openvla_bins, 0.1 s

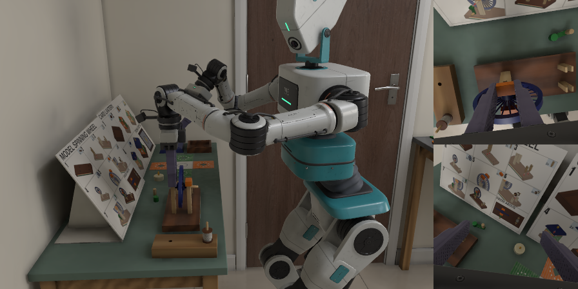R -159 -75 1414, -61 78 -9, -46 -27 85, 128. L -133 108 1179, 2 95 30, -4 -30 95, 30. Base. Camera 1354, -2 -95 -31

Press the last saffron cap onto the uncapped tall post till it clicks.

128 128 128 128 128 128 255 128 128 128 128 128 128 1 128 128 128
